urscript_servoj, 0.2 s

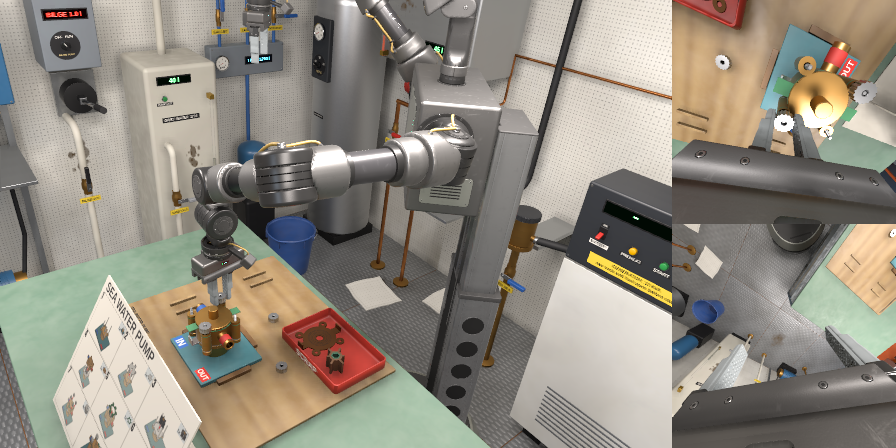R joints 142 7 -142 64 -84 63 125, 572 -241 543, 0 0 -100, 0 100 0, 110. L joints 99 42 -121 94 -64 5 103, 535 361 135, 0 0 -100, 62 78 0, 24. Torso joints 884. Base. Camera 236 1295 909, 4 -86 -51, -99 -9 7
servoj([2.4718, 0.1238, -2.4791, 1.1176, -1.4725, 1.0919, 2.1765]) # right
rq_move(0) # right
servoj([1.7224, 0.7335, -2.1167, 1.6345, -1.1218, 0.0867, 1.7906]) # left
rq_move(198) # left
set_torso([0.884])
set_base([0.000, 0.000, 0.0000])

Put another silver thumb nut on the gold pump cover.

servoj([2.4695, 0.1266, -2.4735, 1.1203, -1.4710, 1.0866, 2.1814]) # right
servoj([1.7494, 0.7174, -2.1807, 1.6418, -1.0729, 0.1021, 1.2685]) # left
rq_move(254) # left
set_torso([0.885])
set_base([0.000, 0.000, -0.0002])
